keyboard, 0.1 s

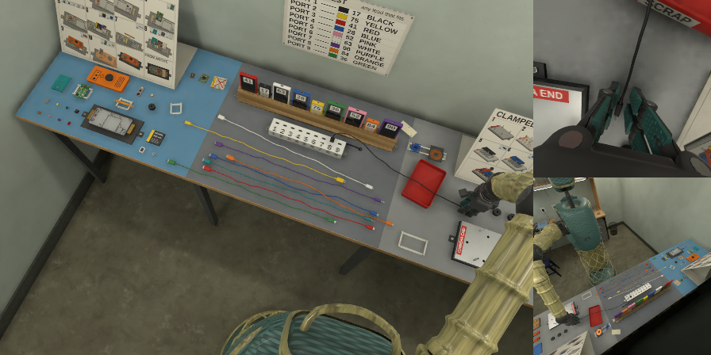R 744 1422 459, 0 100 0, 47 0 88, 19. Base. Camera 2242, 0 93 38, 100 0 0

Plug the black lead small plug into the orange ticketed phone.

-
